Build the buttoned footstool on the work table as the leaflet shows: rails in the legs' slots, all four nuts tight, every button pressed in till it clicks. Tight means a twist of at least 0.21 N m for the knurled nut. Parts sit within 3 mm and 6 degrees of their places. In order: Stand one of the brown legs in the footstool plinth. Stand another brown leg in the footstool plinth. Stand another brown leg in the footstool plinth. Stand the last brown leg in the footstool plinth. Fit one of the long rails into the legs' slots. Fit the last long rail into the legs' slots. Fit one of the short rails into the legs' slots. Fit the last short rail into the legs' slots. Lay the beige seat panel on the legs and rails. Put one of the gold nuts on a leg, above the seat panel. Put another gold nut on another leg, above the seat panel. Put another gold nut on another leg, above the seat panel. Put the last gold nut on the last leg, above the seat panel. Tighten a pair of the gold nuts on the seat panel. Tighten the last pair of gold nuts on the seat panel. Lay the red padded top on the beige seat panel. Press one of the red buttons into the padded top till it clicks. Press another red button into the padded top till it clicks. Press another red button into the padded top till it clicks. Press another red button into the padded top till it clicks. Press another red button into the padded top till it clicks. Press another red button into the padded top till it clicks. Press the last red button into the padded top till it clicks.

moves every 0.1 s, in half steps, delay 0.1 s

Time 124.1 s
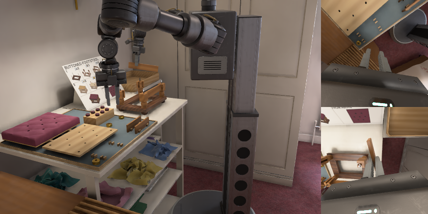C520 R457596712488599499509502600007e521522734 L451591506500600500595500532024e476503454

R473514399505426494500 L501474408500474500500e567480446
R471512393505426494500 L499480422498480501500
R474512386505428494500 L498488435498484501500
R476510387505430494500 L498492455499490498500
R483512392503432493500 L498494477499494498500
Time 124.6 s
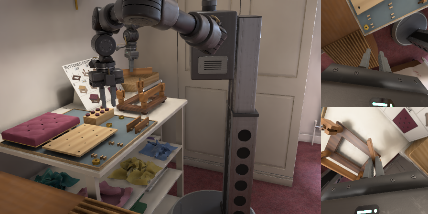C520 R450599684495600499445498583007e499519722 L452587487500600501587500548024e490502443

R486514400501436494500 L500496493
R489516415501446494500
R492516430502456496500
R495514447500468497500
R497512465499480498500
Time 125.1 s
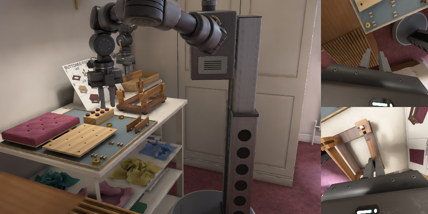C520 R447603663500600500413500550007e484520708 L451586486500600500587500549024e490502443

R500508483500488500500
hold
R500500500
hold
hold
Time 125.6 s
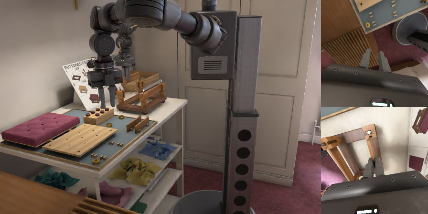C520 R447604660500600500411500545007e482520707 L452586487500600500587500549024e490502443

hold
hold
hold
hold
hold
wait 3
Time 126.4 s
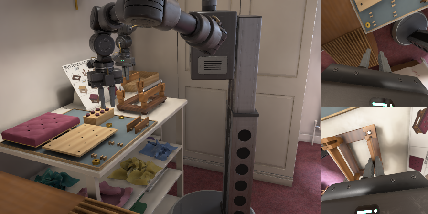C520 R447604660500600500411500545007e482520707 L452586486500600500587500549024e490502443

R498500501
hold
R499500498
hold
hold
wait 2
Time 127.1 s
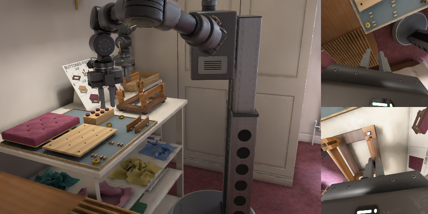C520 R447604660500600500411500545007e482520706 L452586486500600500587500549024e490502443

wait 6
R501498502
hold
hold
hold
R502514499e498498497
R502528499e495496493
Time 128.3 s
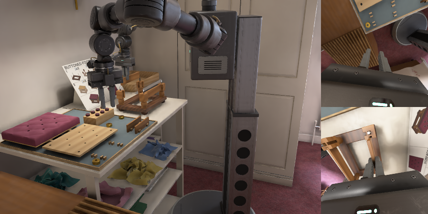C520 R447605660500600500411500545007e482520706 L452586487500600500587500549024e490502443

R500530500e494496492
R501522502e497498495
R501520502e497500495
R503518500499498498500e497500495
R500516500
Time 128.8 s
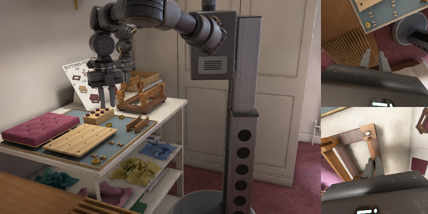C520 R447611660500600500410500545007e481519705 L452586486500600500587500549024e490502443

R501516502500500500500
R501512502
hold
hold
hold
R501516502
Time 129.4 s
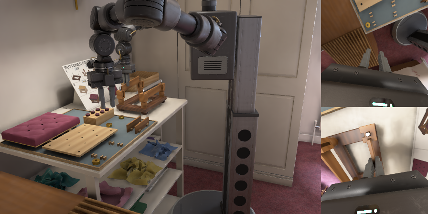C520 R447614660500600501410500544007e480520704 L452586486500600500587500549024e490502443

R501532502
R501536504
R502532503
R502522503
hold
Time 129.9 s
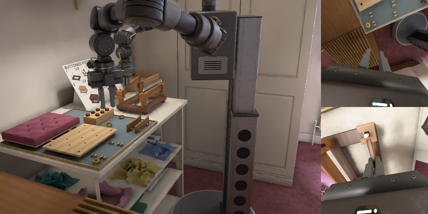C520 R447618660500600501410500545007e479524704 L452586486500600500587500549024e490502443

hold
hold
R502502503
R502486503
R502468503
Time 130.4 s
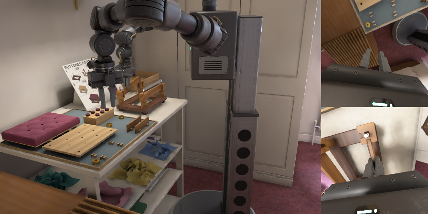C520 R447618660500600500410500545007e480523704 L452587486500600500587500549024e490502443

R501454502
R502452499
R499456498498500501500e508460501
R499466498489500505500e524468520
R499476498480500509500e541492544
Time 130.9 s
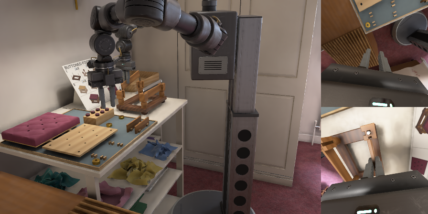C520 R447608660499600499410500544007e483515706 L452586486500600500587500549024e490502443

R500486500475500510500
R500490500478500511500
R500494500487500506500
hold
hold
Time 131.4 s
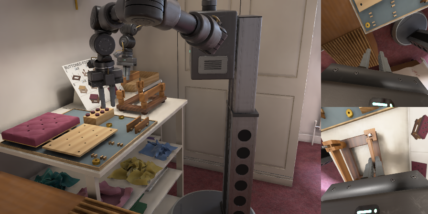C520 R447604660492598483410500544007e491517715 L452586487500600500587500549024e490502443

hold
hold
hold
hold
hold
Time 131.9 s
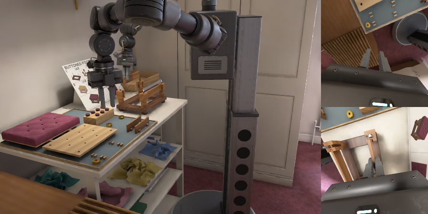C520 R447604660492598483410500544007e491517715 L452586487500600500587500549024e490502443

hold
R500514497
R500528497
R499530498
R500524500
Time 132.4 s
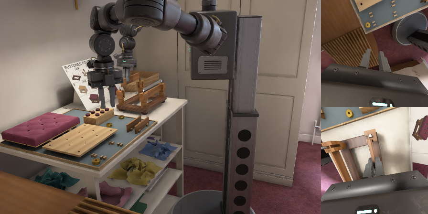C520 R447607660492598483410500544007e490519715 L452586486500600500587500549024e490502443

R500518500
R502518499
R500518500
R500516500
hold
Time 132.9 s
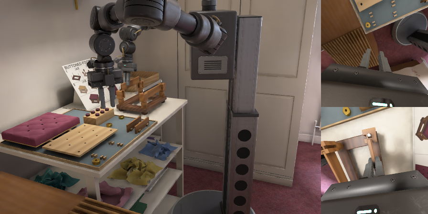C520 R446613660492598483410500544007e489523714 L452586486500600500587500549024e490502443

hold
hold
R500516500
R501530502
R501536502
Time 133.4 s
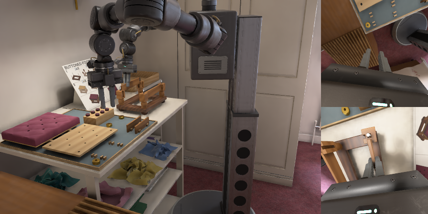C520 R447616659492598483410500544007e489525714 L452586486500600500587500549024e490502443

R500528500
R500516500
hold
hold
R500500500500500500517
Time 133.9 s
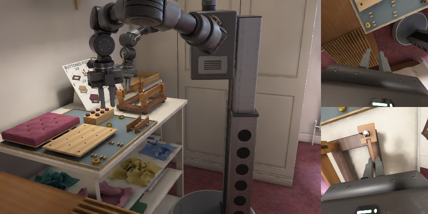C520 R447621660492598483410500544007e489528714 L452586487500600500587500549024e490502443

hold
hold
hold
hold
R500488500500498500506
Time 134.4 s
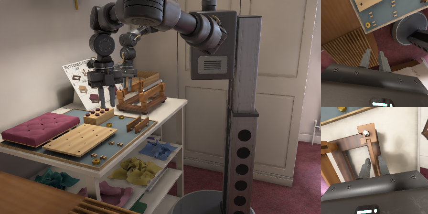C520 R446621660492598483410500544024e489528714 L452586487500600500587500549024e490502443

R502476499
R501462492502500499500
R505452482e494464492
R506446464502500499500
R511448446503500498500
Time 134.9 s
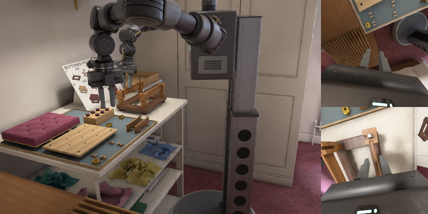C520 R447612657492598483410500544030e488521712 L452586487500600500587500549024e490501443

R514460429505500497500
R515472414506500498500
R518490407506500498500
R518506401505498497500e441492412
R520520400505498497500
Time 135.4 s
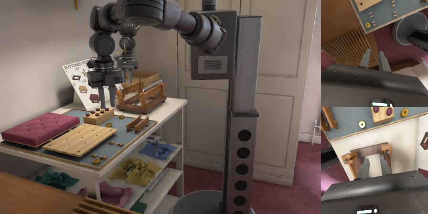C520 R450605639493599487410500544030e478516700 L452586487500600500587500549024e490501443

R518528401506500498500
R520534403505500497500
R520536403505500497500
R520536403506500498500
R520538403506498498500
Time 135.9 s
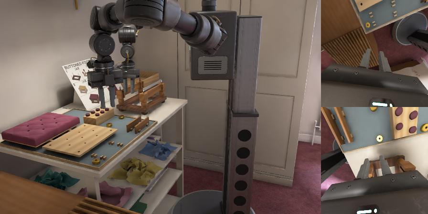C520 R456613610497600493410500544030e462522667 L451586487500600500587500549024e490502443

R520538403505498497500
R520538403503500498500e488526386
R518538411504500499500e493526397
R517536420504500499500e499530405
R514534434503500498500
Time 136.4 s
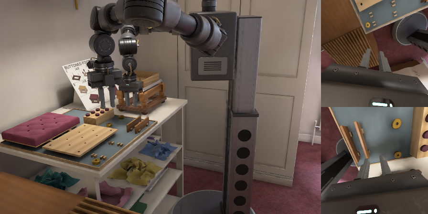C520 R461623587499600498410500543030e458528643 L452586486500600500587500549024e490502443

R510532449
R506524467
R502514482501500502500
R503508493
hold
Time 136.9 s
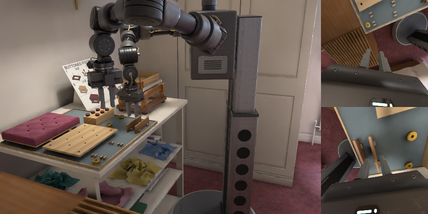C520 R463630574500600500410500543030e460534628 L452586486500600500587500549024e490501443

hold
hold
hold
hold
R497512500
R494526499
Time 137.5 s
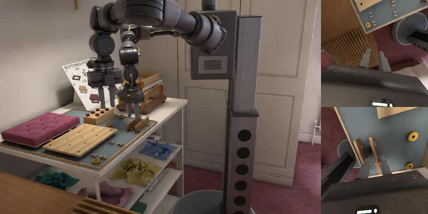C520 R463630574500600500410500543030e460534628 L452586486500600500587500549024e490501443

R496536498
R499538498
R500536500
R501530502
R501518502
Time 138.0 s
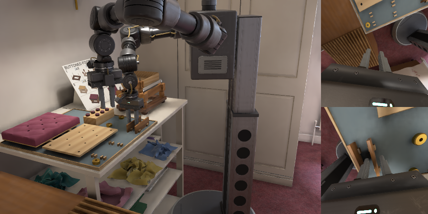C520 R462640574500600500410500543030e461542627 L452586486500600500587500549024e490501443

R500508500500498500470
hold
R500502500
hold
hold
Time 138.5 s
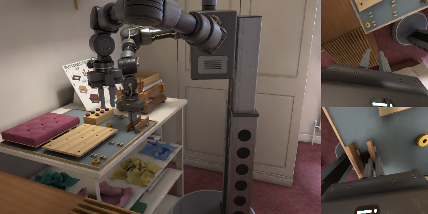C520 R462641574500600500409500542007e461542627 L452586486500600500587500549024e490501443

hold
hold
R501486502
R501470502
R500462500
R500466500
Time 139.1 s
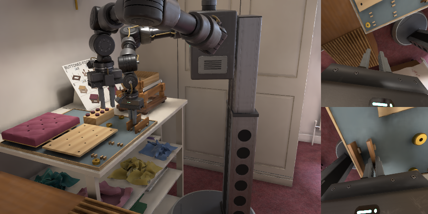C520 R462637574500600500409500542007e460539628 L452586486500600500587500549024e490501443

R500480500
hold
hold
hold
R501492509500504500500
R504484519500508500500
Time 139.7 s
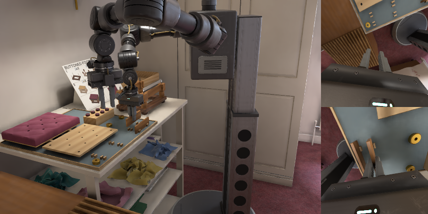C520 R462634574500600500409500543007e460537628 L451586486500600500587500549024e490501443

R504474537500514500500
R507466551499520498500
R508452570499528498500
R509444582500534500500e498440577
R511440588500536500500e503426581
